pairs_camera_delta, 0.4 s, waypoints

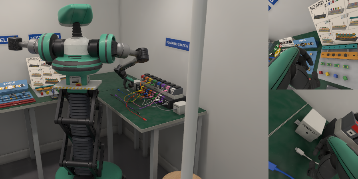R -50 -5 2296, -2 95 31, 86 -14 50, 6, tips 17 32 107, 18 63 108, 6 43 74, -10 40 66, -21 39 60. L -690 -195 2179, -1 95 32, 93 12 -34, 8, tips 18 -31 107, 18 -64 108, 6 -44 75, -10 -40 66, -21 -39 59. Base. Camera 763, 0 -95 -32

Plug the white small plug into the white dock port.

R: position x=+10 y=+1 z=+3 rotation rx=+0.2 ry=+0.1 rz=-0.3 grip=+1 thumb thumb_x=+0 thumb_y=-1 thumb_z=+0 index index_x=-1 index_y=+0 index_z=+0 middle middle_x=+0 middle_y=+0 middle_z=+0 ring ring_x=+0 ring_y=+0 ring_z=+0 little little_x=+1 little_y=+0 little_z=+0 | L: position x=+0 y=+0 z=+0 grip=+1 thumb thumb_x=+0 thumb_y=+0 thumb_z=+0 index index_x=+0 index_y=+0 index_z=+0 middle middle_x=+0 middle_y=+0 middle_z=+0 ring ring_x=+0 ring_y=+0 ring_z=+0 little little_x=+0 little_y=+0 little_z=+0 | base forward=+0 left=+0 turn_left=+0.0
